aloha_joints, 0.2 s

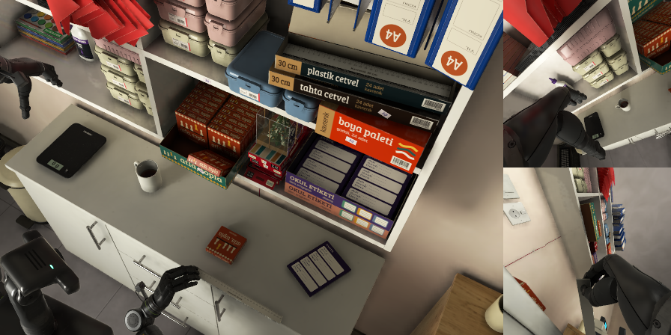R joints 14 21 -56 115 -110 -88 65, 417 -173 75, 73 -69 -2, 16 14 98, 0, tips 16 43 122, 20 56 125, 4 57 124, -12 53 122, -28 55 109. L joints 163 14 -102 27 107 -110 13, 475 223 607, 0 0 -100, -100 0 0, 96, tips 15 12 123, 21 -106 124, 4 -106 125, -13 -107 122, -28 -104 102. Torso joints 173. Camera -74 -583 1470, 54 24 -81, 42 -91 0
[2.849, 0.246, -1.788, 0.473, 1.865, -1.918, 0.231, 1.00, 0.015, 0.012, 0.123, 0.021, -0.106, 0.124, 0.004, -0.106, 0.125, -0.013, -0.107, 0.122, -0.028, -0.104, 0.102, 0.246, 0.362, -0.984, 2.006, -1.924, -1.542, 1.129, 0.00, 0.016, 0.043, 0.122, 0.020, 0.056, 0.125, 0.004, 0.057, 0.124, -0.012, 0.053, 0.122, -0.028, 0.055, 0.109, 0.173]

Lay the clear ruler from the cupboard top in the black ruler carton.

[2.825, 0.304, -1.780, 0.594, 1.872, -1.884, 0.294, 1.00, 0.015, 0.012, 0.123, 0.021, -0.106, 0.124, 0.004, -0.106, 0.125, -0.013, -0.107, 0.122, -0.028, -0.104, 0.102, 0.223, 0.351, -0.964, 1.989, -1.933, -1.522, 1.143, 0.00, 0.016, 0.054, 0.118, 0.020, 0.045, 0.120, 0.004, 0.053, 0.122, -0.012, 0.052, 0.122, -0.028, 0.055, 0.109, 0.184]
